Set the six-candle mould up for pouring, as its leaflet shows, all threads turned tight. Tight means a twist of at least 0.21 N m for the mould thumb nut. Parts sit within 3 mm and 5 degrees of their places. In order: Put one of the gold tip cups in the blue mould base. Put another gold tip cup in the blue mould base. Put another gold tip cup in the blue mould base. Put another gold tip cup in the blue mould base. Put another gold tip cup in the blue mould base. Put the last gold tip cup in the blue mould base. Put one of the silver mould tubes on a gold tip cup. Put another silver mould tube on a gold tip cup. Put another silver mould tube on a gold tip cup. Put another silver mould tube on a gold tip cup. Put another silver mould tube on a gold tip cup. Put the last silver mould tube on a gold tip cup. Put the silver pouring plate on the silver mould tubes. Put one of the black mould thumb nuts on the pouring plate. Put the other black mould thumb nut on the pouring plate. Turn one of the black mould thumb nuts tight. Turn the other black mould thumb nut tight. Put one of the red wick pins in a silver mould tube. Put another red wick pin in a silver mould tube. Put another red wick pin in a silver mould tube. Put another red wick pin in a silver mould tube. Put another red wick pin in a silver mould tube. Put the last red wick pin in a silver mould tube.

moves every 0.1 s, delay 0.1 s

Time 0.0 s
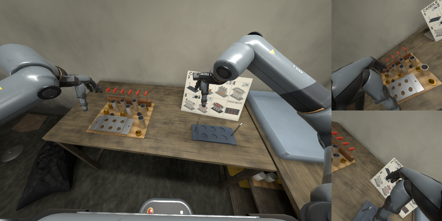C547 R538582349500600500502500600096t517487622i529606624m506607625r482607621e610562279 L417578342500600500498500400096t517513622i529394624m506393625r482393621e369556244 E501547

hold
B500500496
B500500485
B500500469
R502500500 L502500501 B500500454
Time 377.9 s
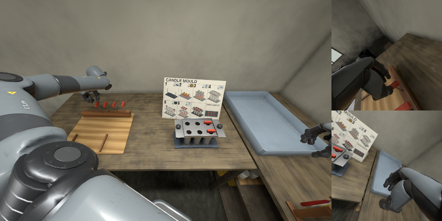C545 R621588294500600500533500594034t517522623i526572625m506572624r487540566e615575187 L378619396500600500600500499019t517471623i525436624m506436624r487460567e396543308 E527545

hold
hold
L500500499
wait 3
L500507500t500502500i500498500m500497500
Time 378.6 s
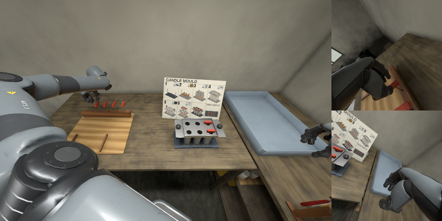C545 R621588294500600500533500594034t517522623i526572625m506572624r487540566e615575187 L378619396500600500600500499019t517471623i525436624m506436624r487460567e396543308 E527545

L499515500
L499516500m500498500
L500512500
L500506500
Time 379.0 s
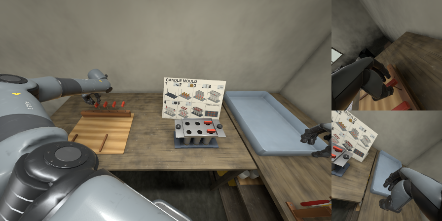C545 R621588294500600500533500594034t517522623i526572625m506572624r487540566e615575187 L377624396500600500600500499022t517473623i525434624m506434624r487460567e397545309 E527545

hold
hold
Lt500498500i500502500m500503500
Lt500496500i500504500m500505500
Lm500505500
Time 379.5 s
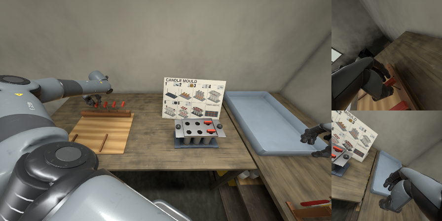C545 R621588294500600500533500594034t517522623i526572625m506572624r487540566e615575187 L377625396500600500600500499022t517473623i525434624m506434624r487460567e397545309 E527545

Lt500497500i500504500m500505500
Lt500497500i500504500m500505500
Li500504500m500505500
Lt500497500i500504500m500505500
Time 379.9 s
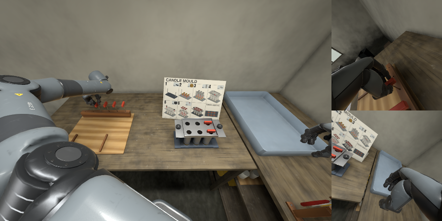C545 R621588294500600500533500594034t517522623i526572625m506572624r487540566e615575187 L377625396500600500600500499012t517469623i525439624m506441625r487460567e397545309 E527545

Lt500502500i500505500m500501500
Lt499500500i500501500m500501499
Lt500495499m500502499r500500499
Lt501489498i500501499m500504498r500500497
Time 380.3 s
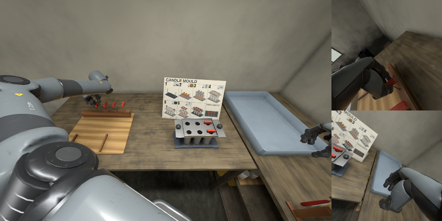C545 R621588294500600500533500594034t517522623i526572625m506572624r487540566e615575187 L377625396500600500600500499011t517470624i524443625m506443625r487460567e397545309 E527545

Lt501490497i500503498
L500499500t501491498i500505499m500506498r500500497
L500494500r500500497
L500487500i500505499r500500497
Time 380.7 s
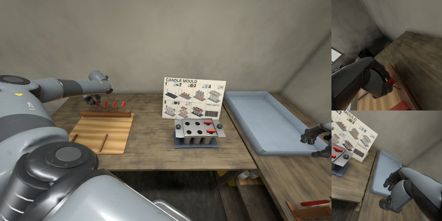C545 R621588294500600500533500594034t517522623i526572625m506572624r487540566e615575187 L377625396500600500600500499008t517467623i525441624m506443625r487460564e397545309 E527545

L500476500r500500497
L501466500
L503456499500501500500r500500497
L506451498500503500500
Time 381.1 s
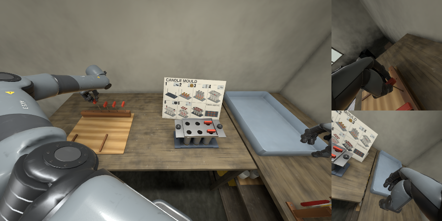C545 R621588294500600500533500594034t517522623i526572625m506572624r487540566e615575187 L377615396500600500600500499008t517467624i524442625m506444625r487460560e396542307 E527545

L515450497500505500500
L524453494500508500500r500499499
L533460492500510500500
L541468490499511500500
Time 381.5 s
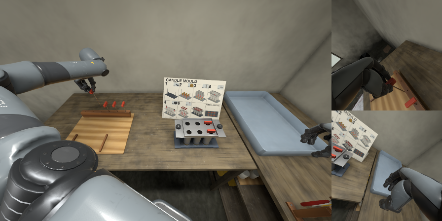C545 R621588294500600500533500594034t517522623i526572625m506572624r487540566e615575187 L384594394500600501600500491008t517467624i524442625m506444625r487460558e394534301 E527545

L546477489499511500500r500499499
L550483488500512500500
L552490487499514500500
L553494487499515499500
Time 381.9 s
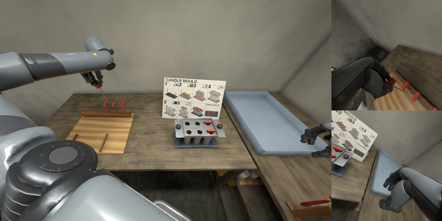C545 R621588294500600499533500594034t517522623i526572625m506572624r487540566e615575187 L403583389499600501597501474008t517467624i524442625m506444625r487458557e393529297 E527545

L553498488499515499500
L554501487499515499500
L554503487500516499500
L553504487500516499500
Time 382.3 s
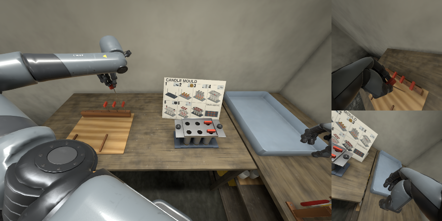C545 R621588294500600500533500594034t517522623i526572625m506572624r487540566e615575187 L426581383500600500588500453008t517467624i524442625m506444625r487458557e393529298 E527545

L552503487500516500500
L552504487500517500500
L552504487499517499500e511507518
L553504487499517499500
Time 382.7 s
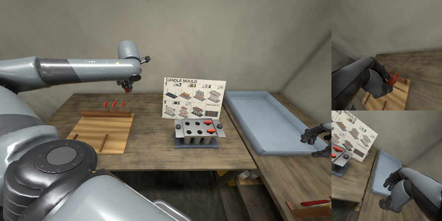C545 R621588294500600500533500594034t517522623i526572625m506572624r487540566e615575187 L450583377499600501574501432008t517467624i524442625m506444625r487458557e396533304 E527545

L552504488500516499500
L553505487500516500500
L552504487500516500500
L552504487500516499500e523511523
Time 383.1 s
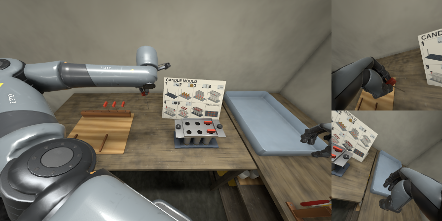C545 R621588294500600500533500594034t517522623i526572625m506572624r487540566e615575187 L473585372499600500554500416008t517467624i524442625m506444625r487458557e403538314 E527545

L552504487500516499500
L552504487500515499500
L552504487500514500500
L552504487500513500500
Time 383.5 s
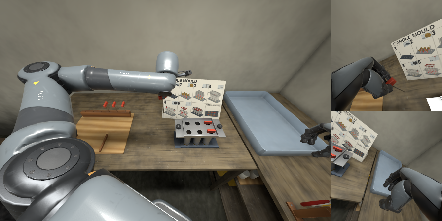C545 R621588294500600500533500594034t517522623i526572625m506572624r487540566e615575187 L496587366500600500533500406008t517467624i524442625m506444625r487458557e414543324 E527545

L553504487500513499500e537509518
L553504487500512499500e538507516
L552504487500511499500e540507513
L551504487500510499500e541505510
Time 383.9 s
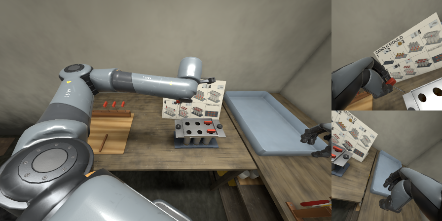C545 R621589294500600500533500594034t517522623i526572625m506572624r487540566e615575187 L519589360499600500514500401008t517467624i524442625m506444625r487458557e431548332 E527545

L548504488500508500500
L544504489500506499500
L530507492500504499500
L515508496
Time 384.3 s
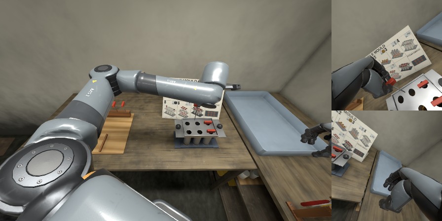C545 R621588294500600500533500594034t517522623i526572625m506572624r487540566e615575187 L541590354499600500501500400008t517467624i524442625m506444625r487458557e450550335 E527545

L505505499
L500502500
hold
hold
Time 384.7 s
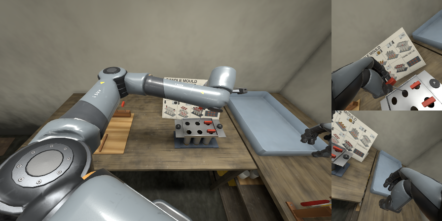C545 R621588294500600500533500594034t517522623i526572625m506572624r487540566e615575187 L545593353500600500500500400008t517467624i524442625m506444625r487458557e454552336 E527545

hold
L499502500501504502500
L498506500501508504500
L499517500501506503500
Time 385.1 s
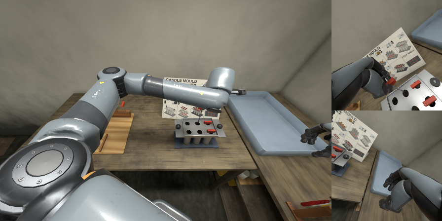C545 R621588294500600500533500594034t517522623i526572625m506572624r487540566e615575187 L545594353498600501496501400008t517467624i524442625m506444625r487458557e453552336 E527545

L500530500
L500539501e498516499
L500542501e501514499
L500540500
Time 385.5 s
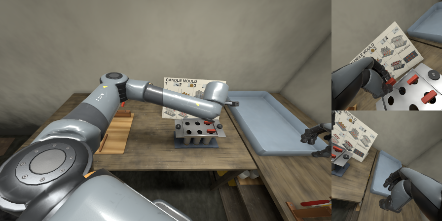C545 R621588294500600500533500594034t517522623i526572625m506572624r487540566e615575187 L545608354496600501492501400008t517467624i524442625m506444625r487458557e453556335 E527545

L500535500
L500526500
L500518499501501499500
L500512499505500499500
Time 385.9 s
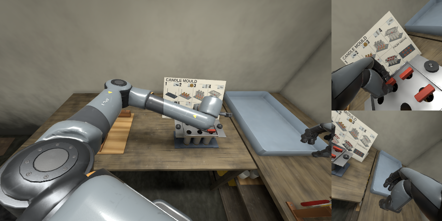C545 R621588294500600500533500594034t517522623i526572625m506572624r487540566e615575187 L545621354496600502492501400008t517467624i524442625m506444625r487458557e454563335 E527545

L500507498508500499500
L500504498508500499500
L500502498507500499500
L499502499
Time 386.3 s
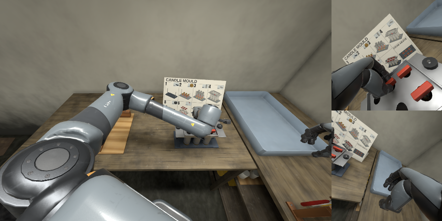C545 R621588294500600500533500594034t517522623i526572625m506572624r487540566e615575187 L545624354497599512492512401008t517467624i524442625m506444625r487458557e454565334 E527545

hold
hold
L500501500
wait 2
Lt501495499i500502499m500503499
Lt500501500i500501500m500501500
Li500499500m500499500
Lt500502500i500498500m500498500
Lt500502500i500497500m500497500
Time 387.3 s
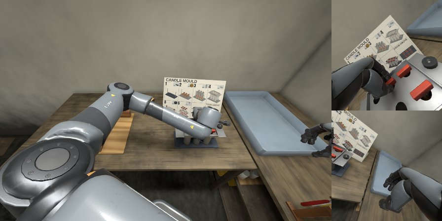C545 R621588294500600500533500594034t517522623i526572625m506572624r487540566e615575187 L545624354497599514492514401010t517469624i525441625m506443626r487458557e454566334 E527545

Lt500503500i500497500m500497500
Lt500505500i500496500m500496500
Lt500505500
Lt500505500
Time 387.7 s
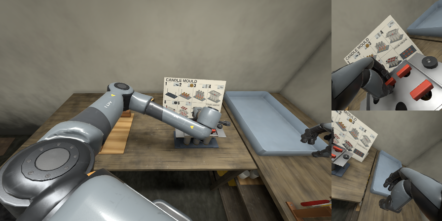C545 R621588294500600500533500594034t517522623i526572625m506572624r487540566e615575187 L545624354497599514492514401015t517471624i525438625m506440625r487458557e454566334 E527545

hold
Lm500499500
hold
Lt500501500
Lm500498500
L500495500
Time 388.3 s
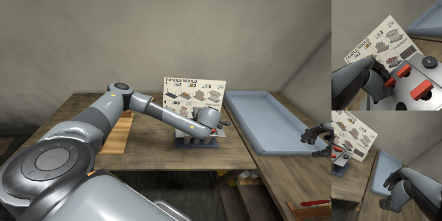C545 R621588294500600500533500594034t517522623i526572625m506572624r487540566e615575187 L545624354497599514492514401021t517474623i525436625m506439625r487458557e454566334 E527545

L500485500t500500501e498489502
L491480503t500498500m500497500r500501503e491487502
L476483507500498500500t500496500m500498500r500501505e477489501
L462489510500495500500m500499500r500501507
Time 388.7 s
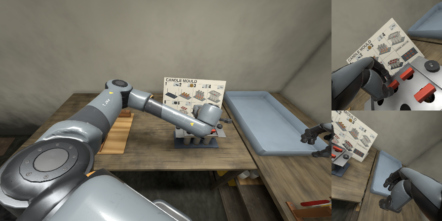C545 R621588294500600500533500594034t517522623i526572625m506572624r487540566e615575187 L543619354498599514492514401022t517474624i525436625m506436625r487458557e452563335 E527545

L452495513500492500500r500501506
L448499514499488499500r500501505
L448501514499486499500r500500503e461491491
L449500514499485499500e466489490
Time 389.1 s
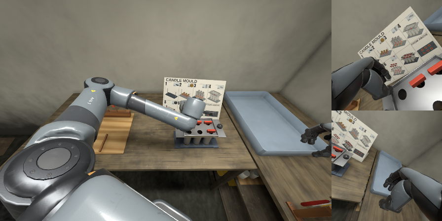C545 R621588294500600500533500594034t517522623i526572625m506572624r487540566e615575187 L524616359497599513504514401019t517471623i525436625m506435625r487460565e436560333 E527545

L449500514499483499500e466489488
L449501514499482499500
L450500514499482499500
L451500513499482499500
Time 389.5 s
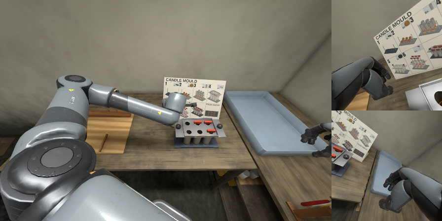C545 R621588294500600500533500594034t517522623i526572625m506572624r487540566e615575187 L501616366496599511529512405019t517471623i525436625m506435625r487460566e420555328 E527545

L452500513498481499500
L453500513499481499500
L454501513499482500500e482488487
L454500513499482499500e485487487
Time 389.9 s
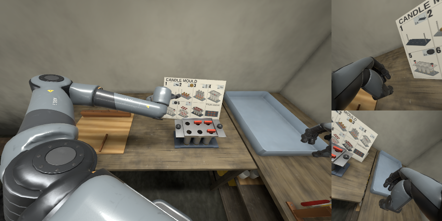C545 R621588294500600500533500594034t517522623i526572625m506572624r487540566e615575187 L480616372496600509555509417019t517471623i525436625m506435625r487460566e410551321 E527545

L454500513499481499500e487487488
L454500512499481499500
L454500513499481499500
L454500513499482499500
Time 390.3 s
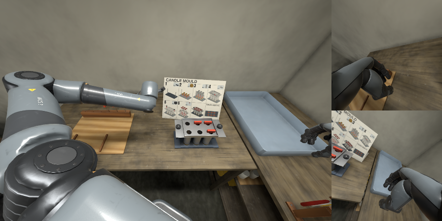C545 R621588294500600500533500594034t517522623i526572625m506572624r487540566e615575187 L459617377496600506576507436019t517471623i525436625m506435625r487460566e403546316 E527545

L452500513499482499500
L451500513499481499500
L449500514499481499500
L448500515499482499500
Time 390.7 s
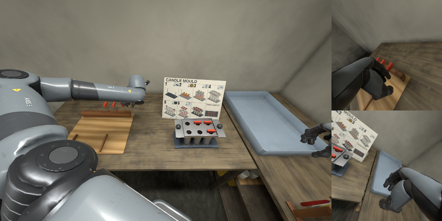C545 R621588294500600500533500594034t517522623i526572625m506572624r487540566e615575187 L438617383497600503591504460019t517471623i525436625m506435625r487460566e399542311 E527545

L448500515499483499500
L447500514499485499500
L448500514500486499500
L449499514500488500500
